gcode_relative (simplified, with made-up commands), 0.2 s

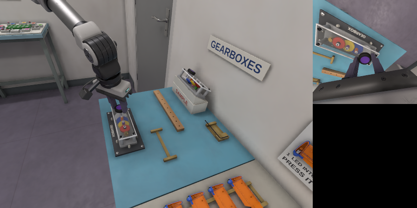R 573 -209 70, 19 0 -98, -1 100 0, 36. Base. Camera 241 -512 444, 70 33 -63, 47 -88 5

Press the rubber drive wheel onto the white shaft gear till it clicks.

G91 G1 X0.2 Y-0.2 Z-4.9 A0.0 B0.0 C0.0 S0.0
